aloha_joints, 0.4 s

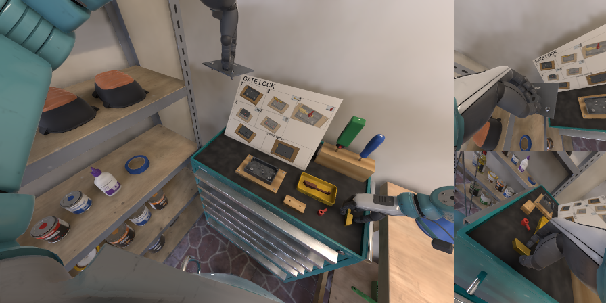R joints 78 70 -106 93 128 -40 -76, 410 -324 18, 1 5 -100, 33 94 5, 13, tips 15 27 124, 15 67 125, 6 43 74. L joints 117 28 -78 93 77 -102 71, 496 125 424, 0 0 -100, -98 -18 0, 18, tips 16 -29 124, 24 -62 125, 6 -61 125. Torso joints 445. Base. Camera 107 21 543, 66 18 -73, 26 -97 0
[2.049, 0.488, -1.370, 1.626, 1.345, -1.779, 1.247, 0.18, 0.016, -0.029, 0.124, 0.024, -0.062, 0.125, 0.006, -0.061, 0.125, 1.367, 1.228, -1.856, 1.627, 2.238, -0.697, -1.320, 0.14, 0.015, 0.027, 0.124, 0.015, 0.067, 0.125, 0.006, 0.043, 0.074, 0.445, 0.000, 0.000, 0.000]

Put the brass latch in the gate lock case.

[2.051, 0.488, -1.369, 1.626, 1.345, -1.780, 1.246, 0.03, 0.016, -0.044, 0.119, 0.024, -0.056, 0.123, 0.006, -0.051, 0.120, 1.367, 1.228, -1.856, 1.628, 2.237, -0.698, -1.319, 0.01, 0.015, 0.035, 0.125, 0.015, 0.059, 0.125, 0.006, 0.043, 0.073, 0.446, 0.000, 0.000, 0.000]
